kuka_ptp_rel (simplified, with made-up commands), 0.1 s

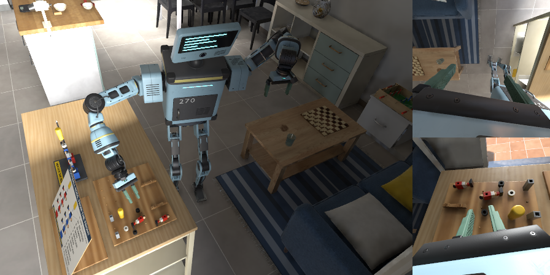R joints -66 114 42 92 -44 6 -46, 549 -413 95, 64 34 -69, 48 -88 1, 33. L joints 14 132 25 105 137 -97 28, 334 367 513, 0 0 -100, 0 -100 0, 110. Torso joints 488. Base. Camera 1423 -359 1403, -67 23 -71, 25 97 8

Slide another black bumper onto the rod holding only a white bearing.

R: PTP_REL {A1 0.18, A2 1.30, A3 -0.90, A4 -1.31, A5 12.20, A6 0.30, A7 -11.35}
L: PTP_REL {A1 0.16, A2 0.00, A3 0.04, A4 -0.03, A5 0.04, A6 -0.09, A7 0.01}
